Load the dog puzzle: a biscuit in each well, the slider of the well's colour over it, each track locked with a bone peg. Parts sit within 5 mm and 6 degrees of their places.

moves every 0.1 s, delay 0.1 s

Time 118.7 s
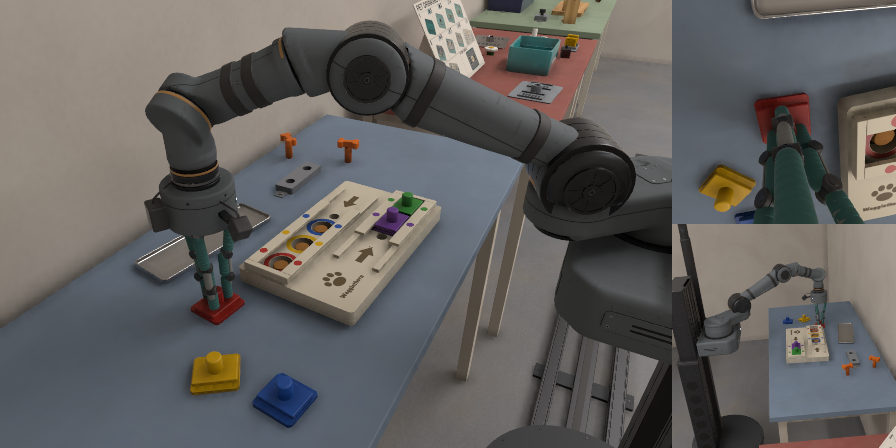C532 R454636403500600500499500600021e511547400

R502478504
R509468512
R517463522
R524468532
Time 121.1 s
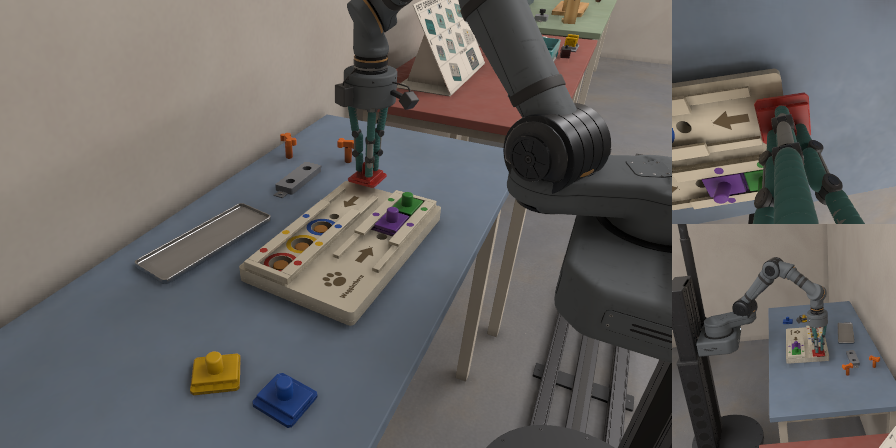C532 R518624491500600500492500600021e548522448

R501500502
hold
hold
R499508497
R497514493
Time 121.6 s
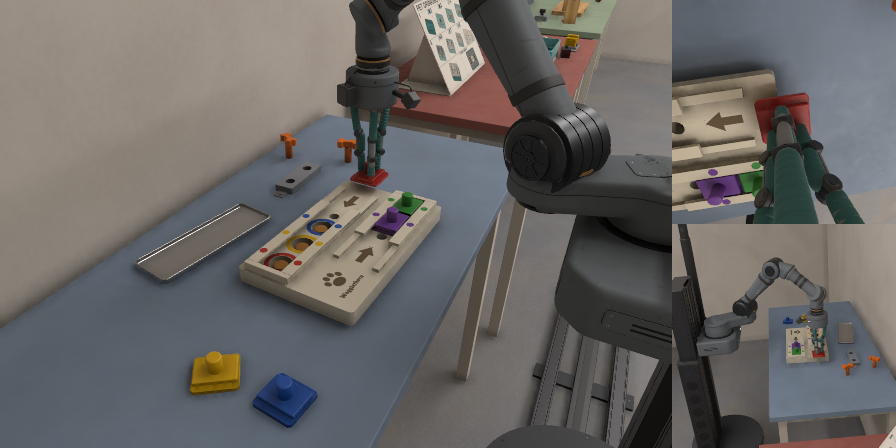C532 R518624491500600500492500600021e548523449

R493511486
R488504480
R485500475
R482500470500500500510
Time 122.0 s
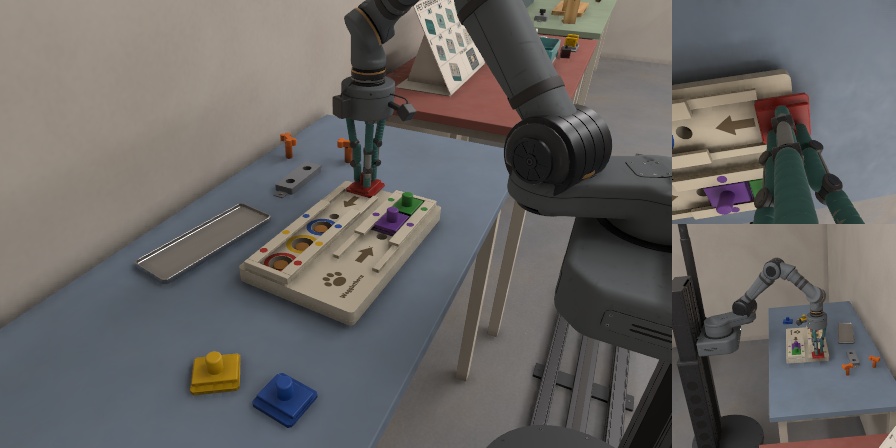C532 R514628484500600500492500600021e545523444

R478500463500500500505
R475500457e488501470
R473500455
R473500455
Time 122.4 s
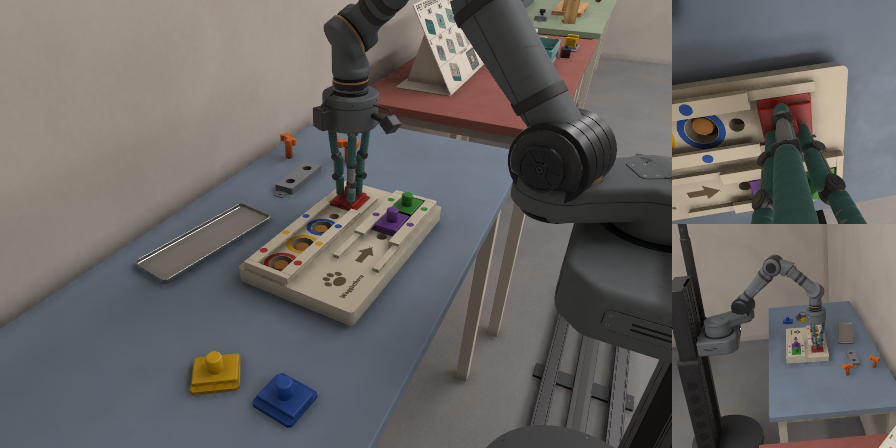C532 R504628468500600500492500600026e540523432

R474500456
R474500456
R473500455
R473500455
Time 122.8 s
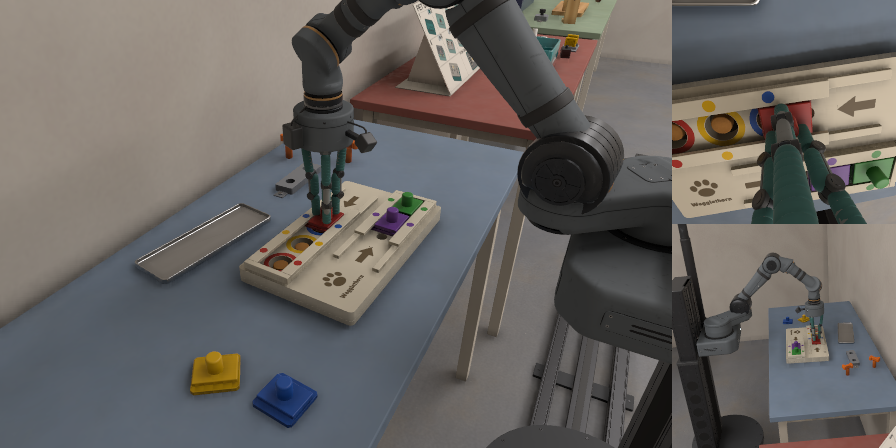C532 R493628449500600501492499600026e535523420

R474500456
R475500457
R478500464
R482501472
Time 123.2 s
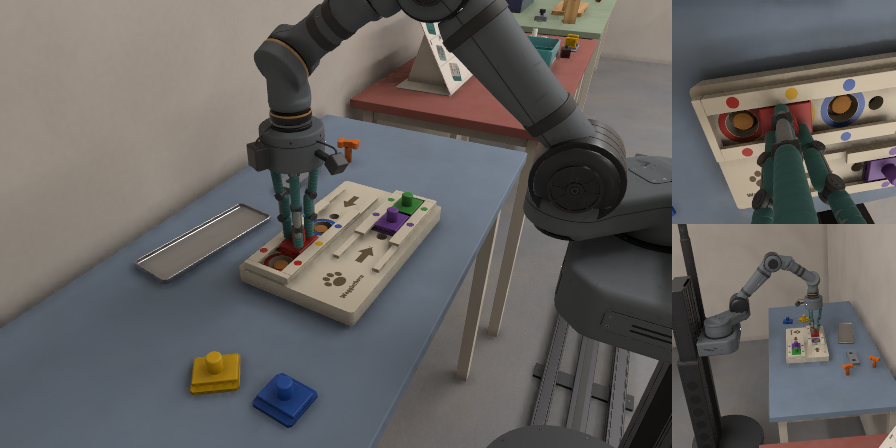C532 R482628430501600501492499600026e529526410

R489500482
R493500489
R497500495
R499500498
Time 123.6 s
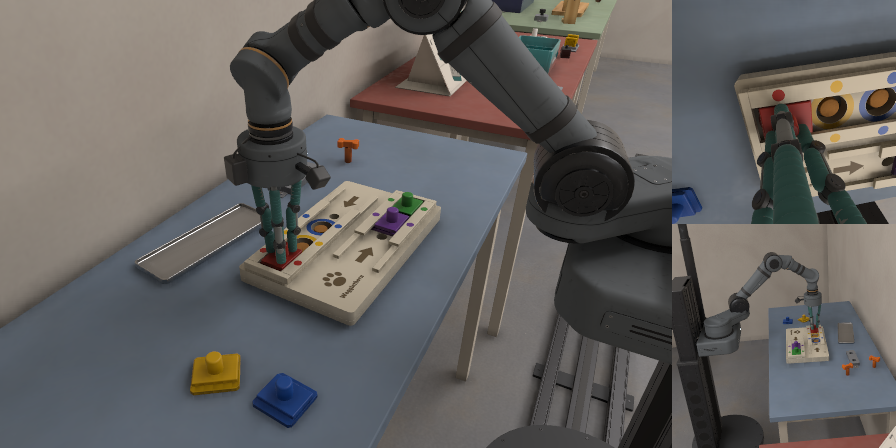C532 R478628423500600500492500600026e527527408

hold
hold
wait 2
R500500500500500500508
hold
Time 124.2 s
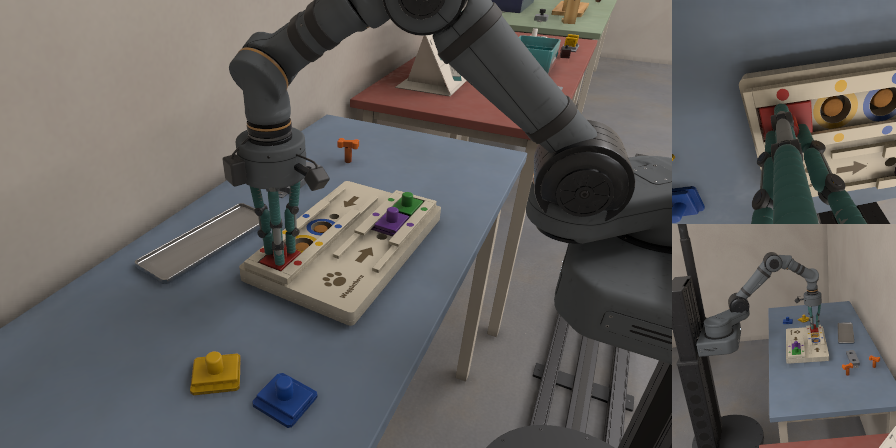C532 R477628422500600500492500600026e527527407

hold
hold
R500494500
R500483500
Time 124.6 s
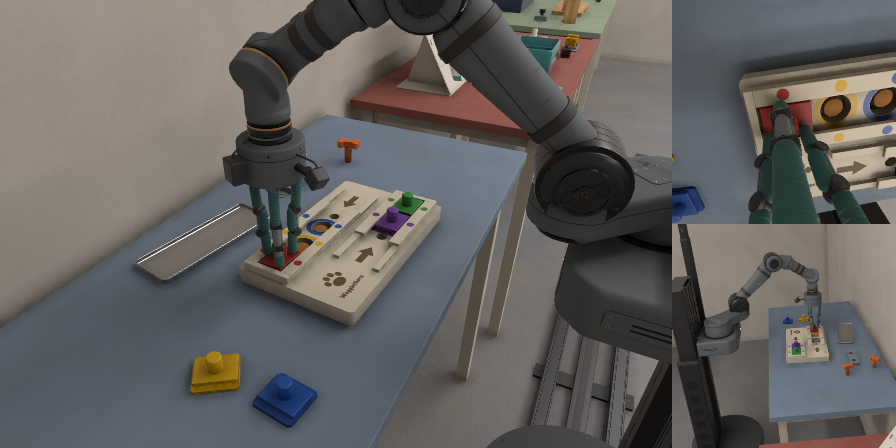C532 R478628422500600500492500600034e528526407

R496478490500503500500
R490481472500509500500
R486491456500513499503
R484501450500514499500
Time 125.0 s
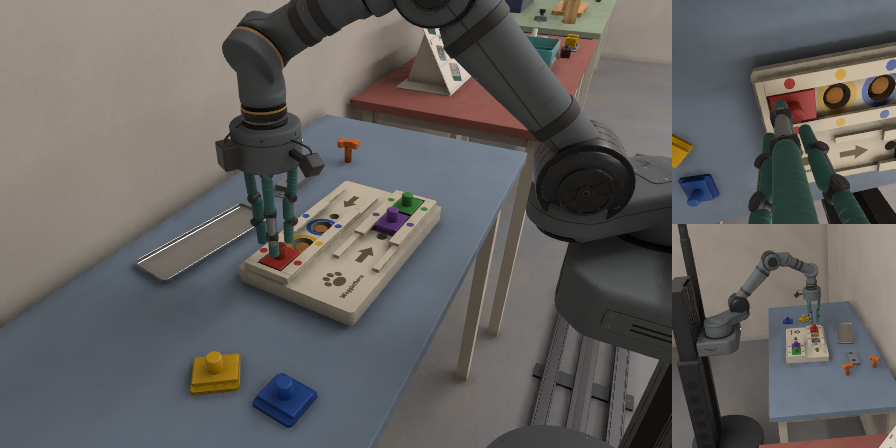C532 R476620417500600500498500600034e529525404

R484508450500514500500
R484511451500515501500e489516469
R484512451500515501500
R484513450500514501500
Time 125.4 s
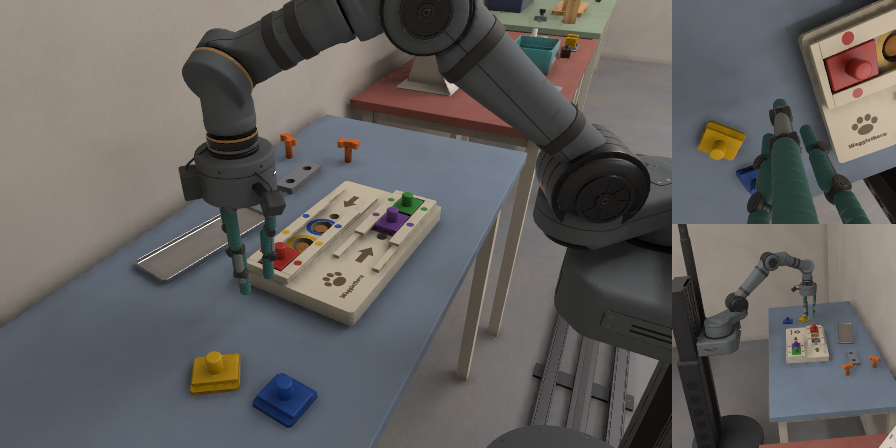C532 R468623393501600500523500597037e523532389

R484512453500513501500
R486509458500513501500
R489505467500510501500
R492502478500506501500
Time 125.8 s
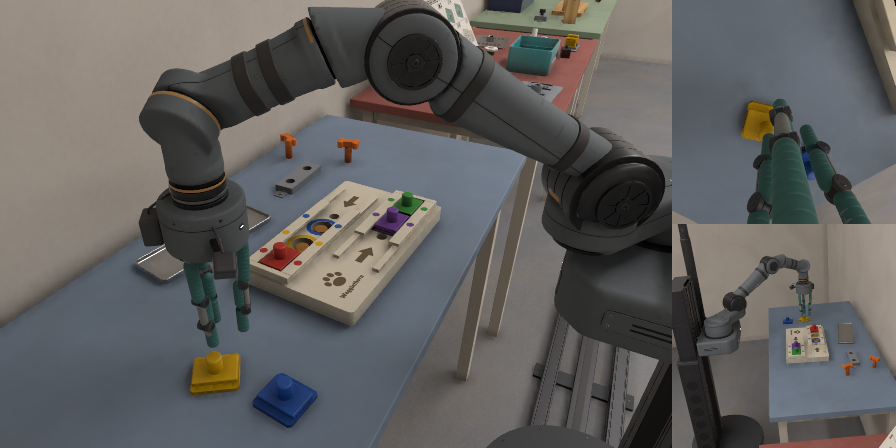C532 R462627373500600500541499591037e518540378

R495501489499503500500
R498500496499501500500
hold
hold
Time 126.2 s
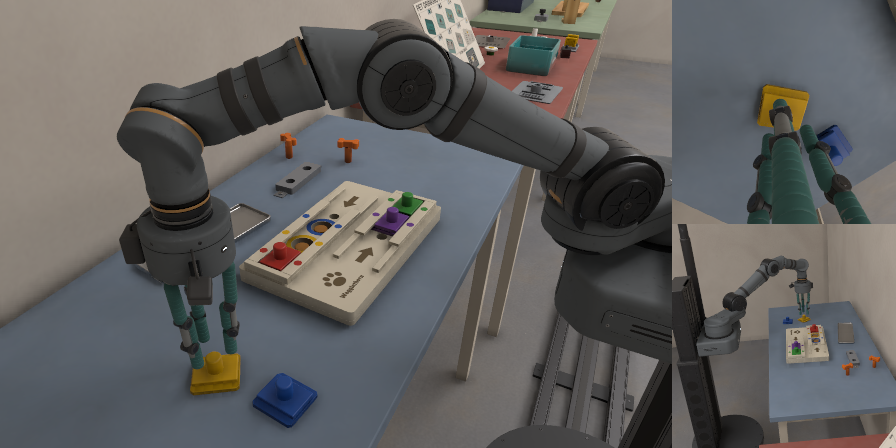C532 R460628368500600500545500589037e517542377

hold
R500508501
R501514501
R501516500
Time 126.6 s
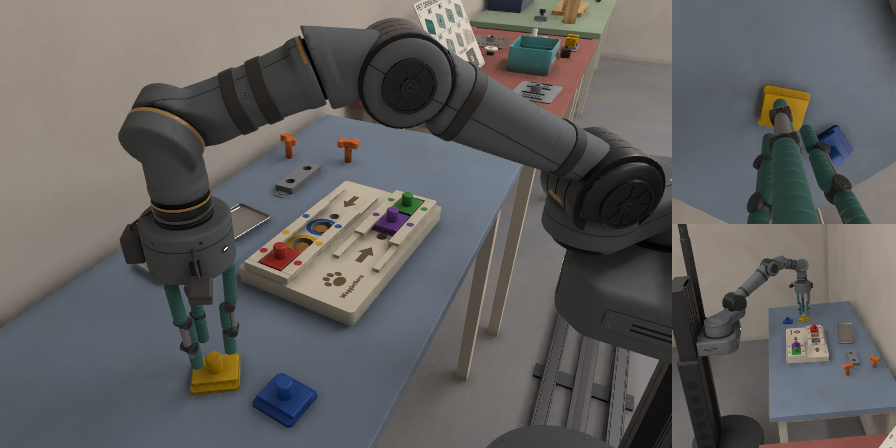C532 R460629369500600500545500589037e517542377

R500513499
R500510500
R500506501
hold
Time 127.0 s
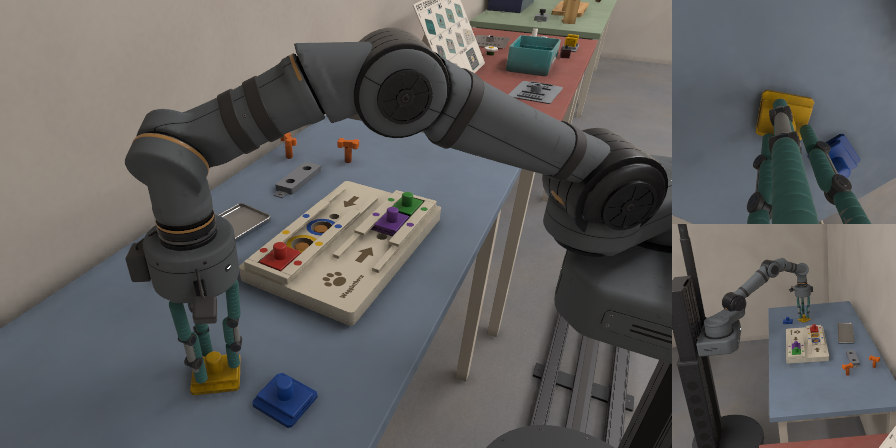C532 R460635369500600500545500589037e516544377

hold
R500500499500500500479
hold
R500500500
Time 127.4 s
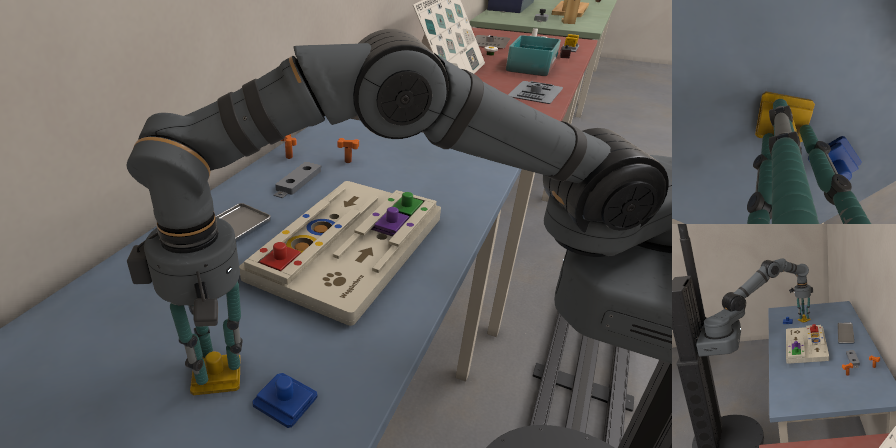C532 R460635369500600500545500589032e516545377

hold
hold
hold
hold
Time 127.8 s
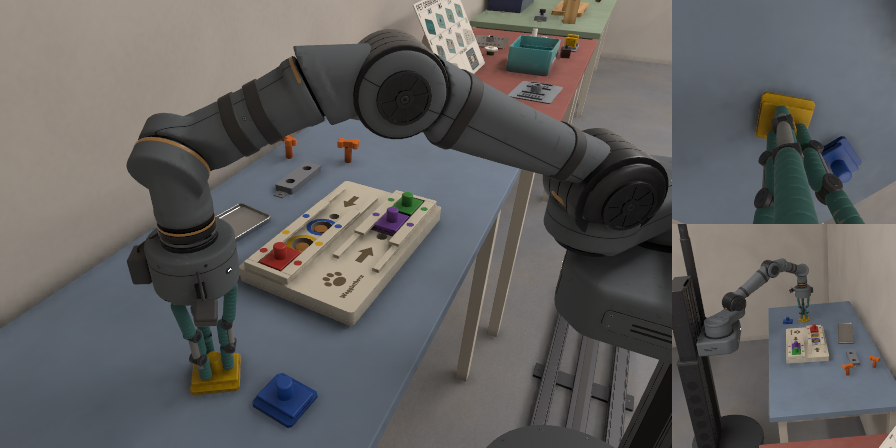C532 R460635369500600500545500589021e516545377

R500500500500500500494
R500498500
R502490503
R504480509500498500500
R510474523500495500500
